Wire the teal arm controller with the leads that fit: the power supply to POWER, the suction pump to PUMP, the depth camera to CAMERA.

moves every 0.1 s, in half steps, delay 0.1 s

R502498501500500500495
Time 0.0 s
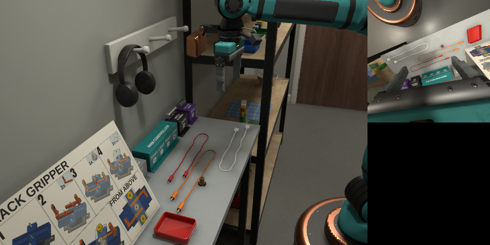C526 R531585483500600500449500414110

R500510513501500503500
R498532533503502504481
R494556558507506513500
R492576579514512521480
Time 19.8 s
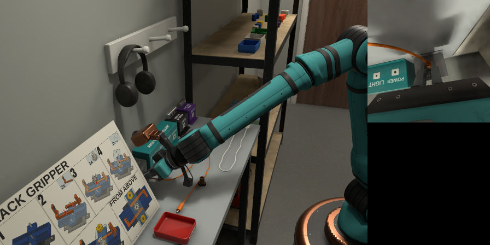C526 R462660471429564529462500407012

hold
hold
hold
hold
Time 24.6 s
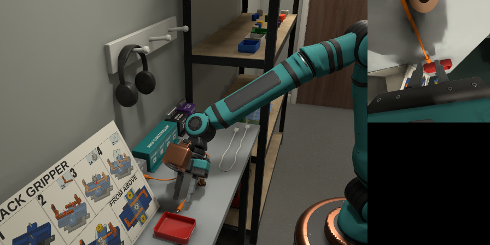C526 R492663441472571435592500460030

R498518490
R498510495
hold
hold
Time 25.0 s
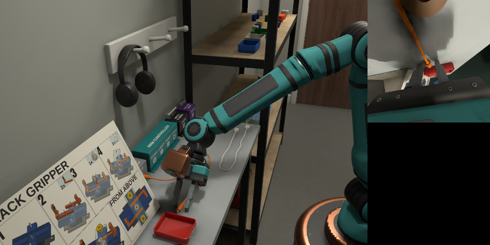C526 R492666440472571435592500460030

R503498499500500500470
hold
hold
hold
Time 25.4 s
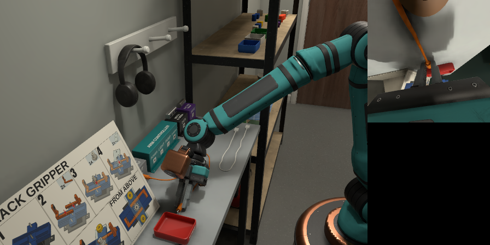C526 R492666439472571435592500460012

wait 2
R501480507
R500462513
R500442522
R499436524
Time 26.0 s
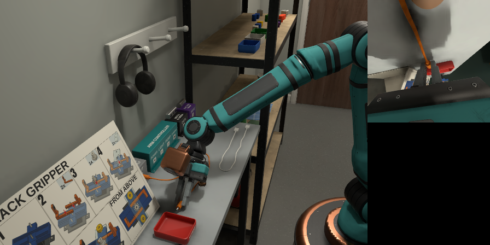C526 R491664441472571435592500460012

R501450519
R501470512
hold
R502494501
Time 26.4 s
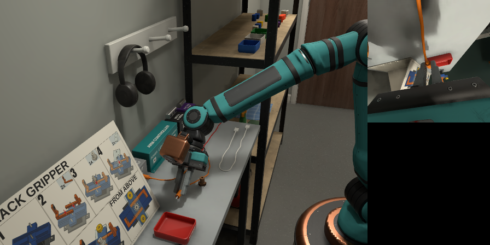C526 R491657443472571435592500460012

hold
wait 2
R494484506502512501500
R485470512503524499500
R477454522503538499500
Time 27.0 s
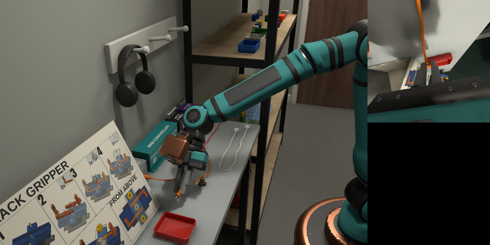C526 R491656443471571435591500459012

R472446528503546499500
R472444535503550499500
R473446542505550498500
R476452550505550498500
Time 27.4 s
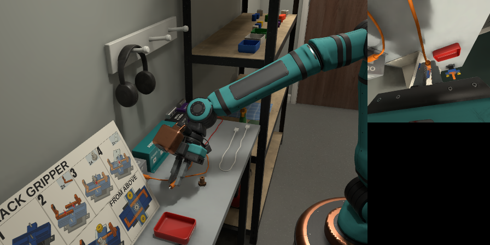C526 R487649447459572444580499440012

R479456557504552497500
R487466563503552499500
R493476569503552499500
R498486572503552499500
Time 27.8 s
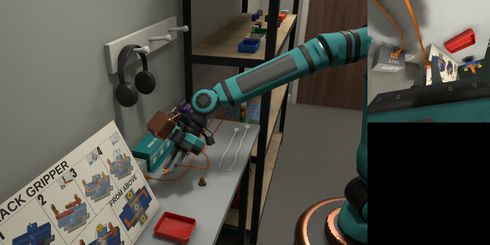C526 R483643455447574459560499420012

R502494573503552499500
R505504573501552498500
R506512574501552498500
R507518572501552498500
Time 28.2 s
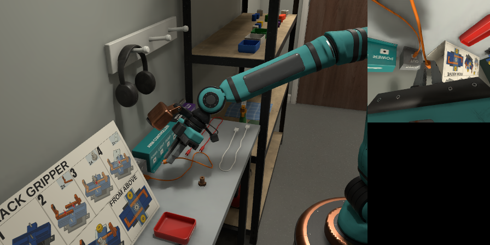C526 R482642467438575476535499406012

R505526568503552499500
R503536563503552499500
R500544556503552499500
R497548553501550503500
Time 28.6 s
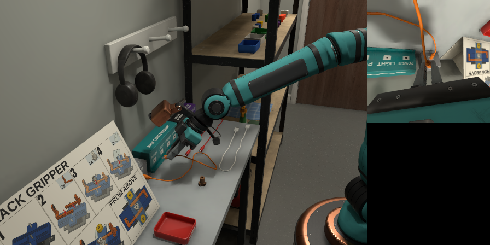C526 R483645477435575494508499400012

R495548552502550505500
R494548551503550508500
R489546551504548509500
R475540548504538509500
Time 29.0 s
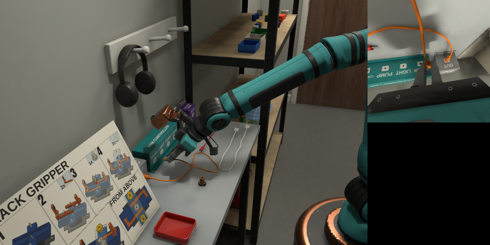C526 R482653486434574513480499402012

R464534542504526509500
R469522529
hold
hold
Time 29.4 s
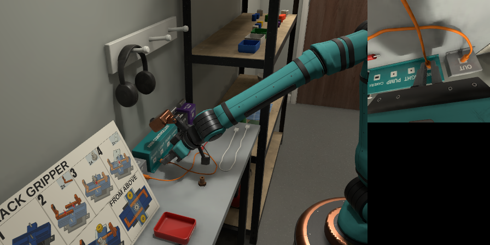C526 R477660492434571525464500407012

hold
R502498501
hold
hold
hold
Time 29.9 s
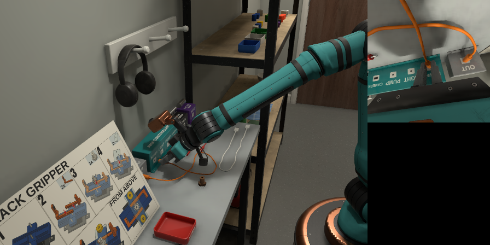C526 R476660493434570526463500407012

hold
R497498501
R494498503499500497500
R491498504
R490498506
R490498506
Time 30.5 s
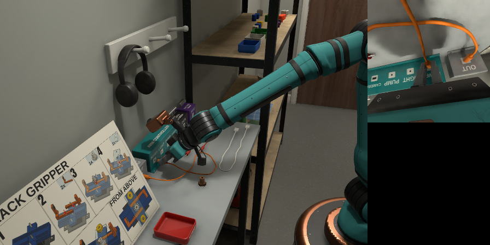C526 R475660493435571526463500407012

R487496507
R487496507
R485496508
R485498508
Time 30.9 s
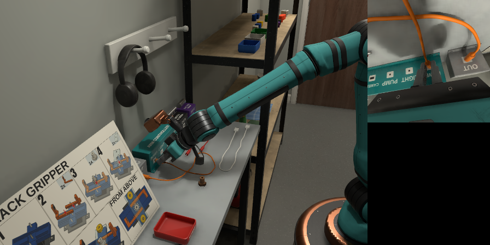C526 R473660494435572526463500407012

R482498509
hold
hold
hold
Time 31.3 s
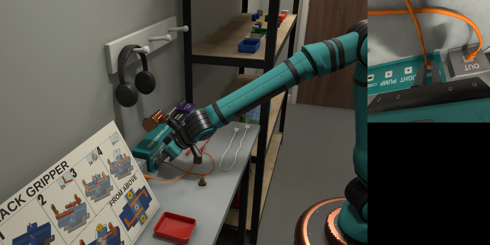C526 R472660495436572526463500407012

R497498501
R504498500
R505498498
hold
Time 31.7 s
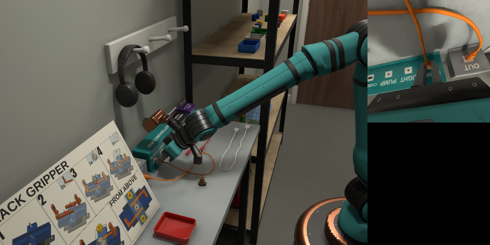C526 R472660495435572526463500407012

hold
R504496500
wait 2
R503496499500500500518
hold
R502496501
hold
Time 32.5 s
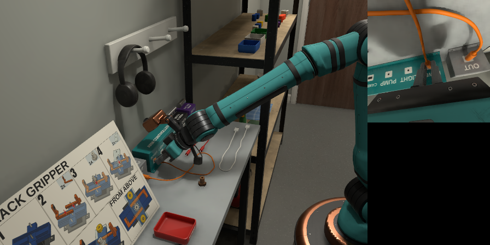C526 R472660495435571526463500407012

hold
hold
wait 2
R517476498498496499500
R531456496497488496500
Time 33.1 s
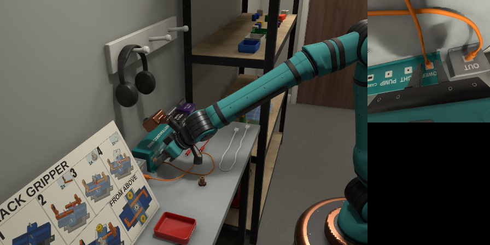C526 R472660495435571526463500407030

R539448503498476495500
R539456512497466492503
R530472516498464495500
R522482518497466496496
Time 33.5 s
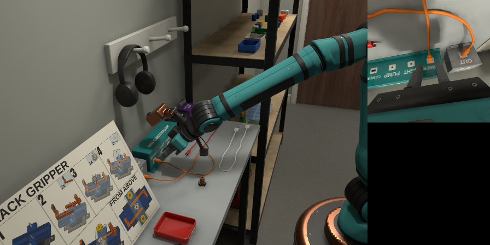C526 R477654495435573519472500404033

R519486519498470499500
R517490518500472500500
R519492519500474500500
R519494519500474500500
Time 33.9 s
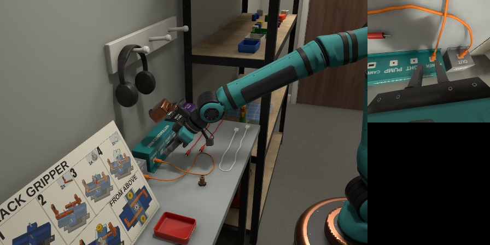C526 R480652498434575506490500401029

R519494519500474500500
R517494518501472503500
R521496525501468503500
R525496529500462504500
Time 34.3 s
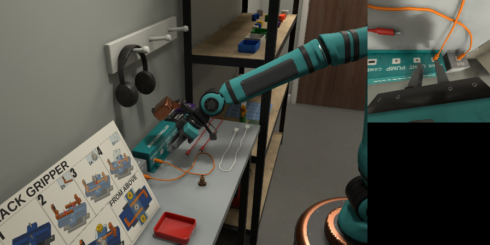C526 R482652501434575497504500400029

R530496534498454504500
R531494536499450506503
R532494537499448506500
R534494538498448508500
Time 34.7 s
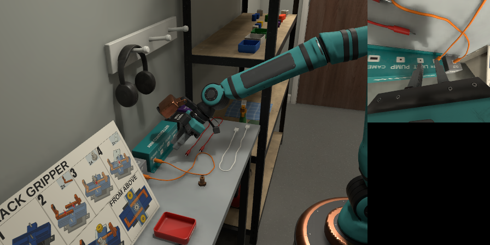C526 R486652506435573482527500404029

R534496538496448507496
R534496538494448506500
R534498538495448504500
R534498538495448504500
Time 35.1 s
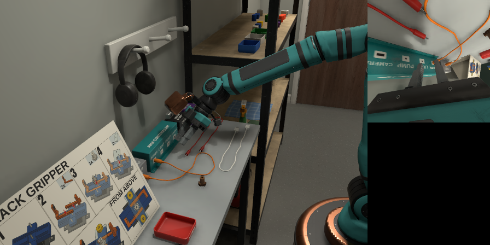C526 R491651512440571463553500415028

R536500539495448504500
R536502539494448506500
R533510536493446505500
R531520528494446503500
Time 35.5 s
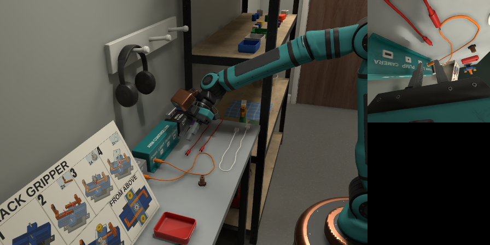C526 R496651518451568446574500433028

R523534517495450502500
R514544503495456502500
R507540495495468502500
R502526492
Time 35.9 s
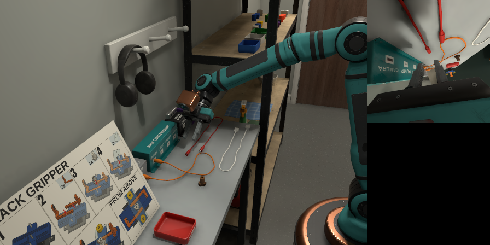C526 R500656521466565432590501456028

hold
hold
hold
hold
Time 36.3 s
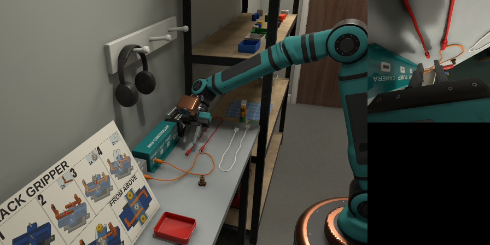C526 R500659521471563428593500463028

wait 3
R497510492
R495520484500504500500
R492530477
R493530478500504500500
R495526484
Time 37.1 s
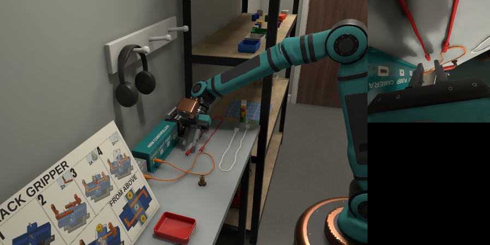C526 R500662519471563428593500462028

R497520489
R499512493
hold
hold
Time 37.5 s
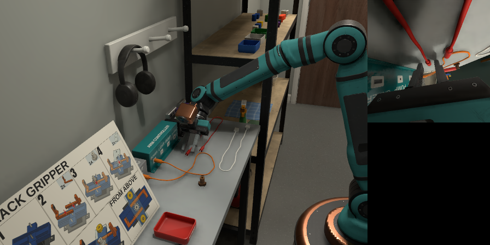C526 R499666517470563429592500461028

R502498501500500500472
R502498501
hold
hold
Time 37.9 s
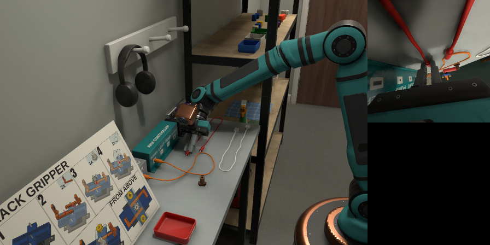C526 R499666516470563429592500461011

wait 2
R501480498
R500464496
R499444493
R499438493
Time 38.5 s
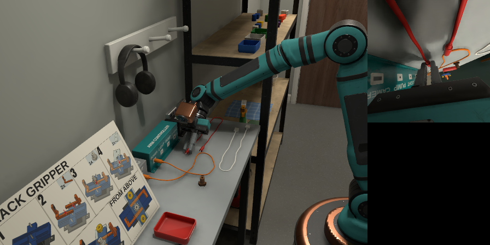C526 R498664516470563429592500461010

R500450496
R501468498
hold
hold
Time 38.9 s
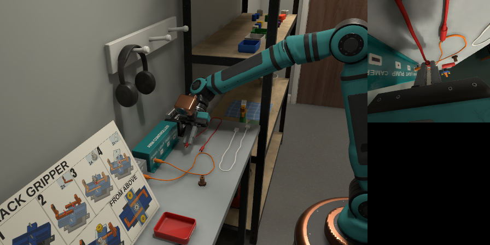C526 R498656516470564429592500461010

hold
R500496500503512499500
R500492500505526498500
R497490501506540497500
R497486501508546497500
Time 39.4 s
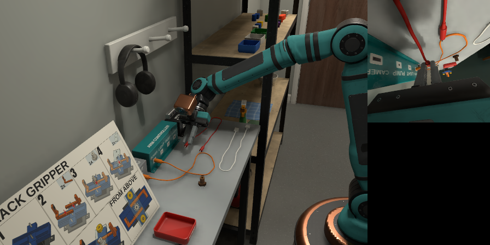C526 R498656516467564431590500457010

R495488504509550496500
R494490503507552495500
R493492505507552495500
R491496504507552495500
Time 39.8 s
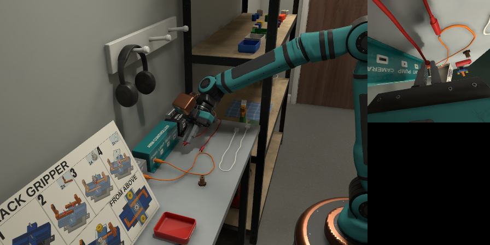C526 R497655516453568444576500435010

R491500504507552495500
R491504504505552496500
R492504503505554496500
R494506503503554495500
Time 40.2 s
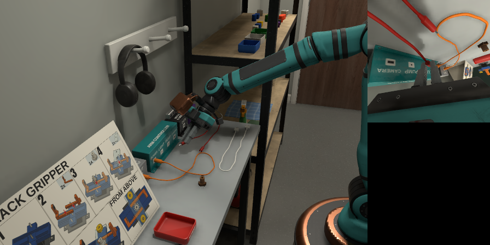C526 R495655517442571461555500416010

R494504503502552496500
R493504505502552496500
R493504505501552498500
R493504505504552497500
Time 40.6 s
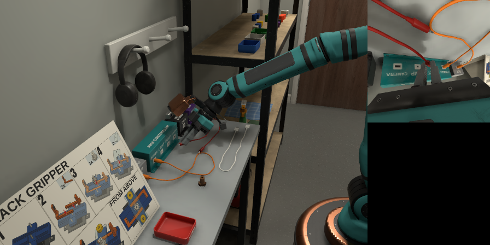C526 R494656517435573480528499404010

R494504503503550499500
R494504503503548499500
R494502503501542503500
R495500504500536504500
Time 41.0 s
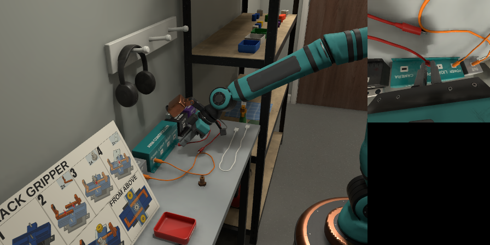C526 R493658518433574499501500400010

R496500503501530507500
R498500504500528509500
R499500502502526510500
R498500504503524511500
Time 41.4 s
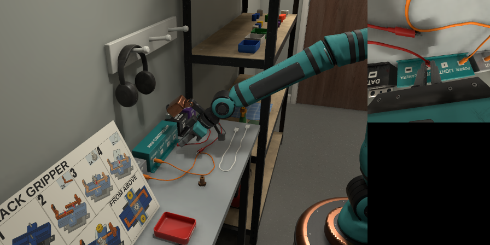C526 R492658519432572512483500402010

R498498504505522512500
R499500502504520514500
R492502503504518514500
R482506509502516513500
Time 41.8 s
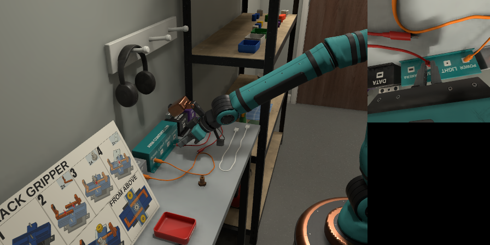C526 R491659519430568522470501405010

R479506509502512510500
hold
R495498502
hold
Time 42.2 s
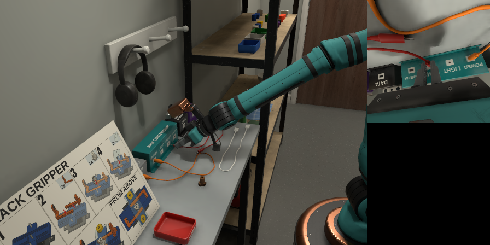C526 R488660520428564528463500407010

hold
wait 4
R500496504
R496496507
R493496510
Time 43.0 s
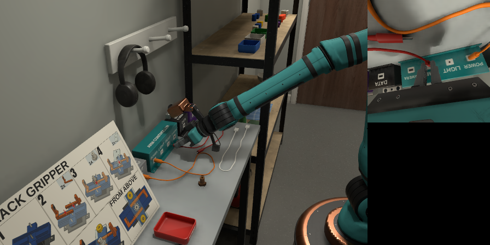C526 R488660520428563528463500407010

R489498508
R486498509
R485498508
R485498508
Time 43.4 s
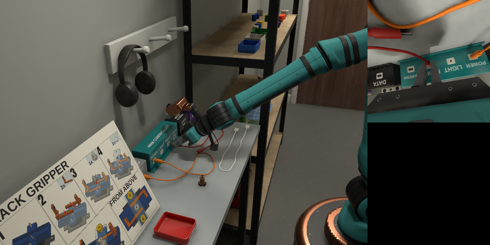C526 R486660522428563528463500407010

R484498509
R482498509
R482498509
R485498508502502501500
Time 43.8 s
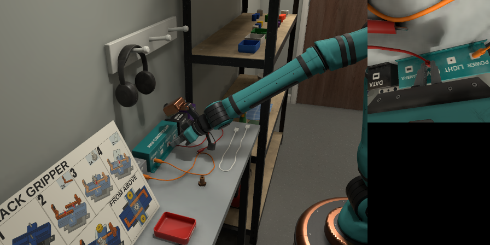C526 R484660522428564528463500407010

hold
hold
hold
hold
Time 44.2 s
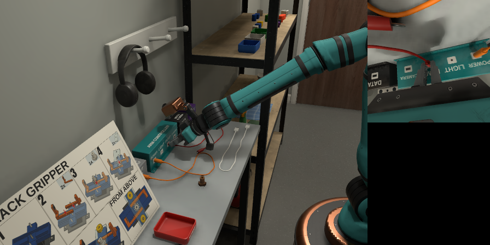C526 R483660523429564529463500407010

R499498502
R504498500
R506498501
hold
hold
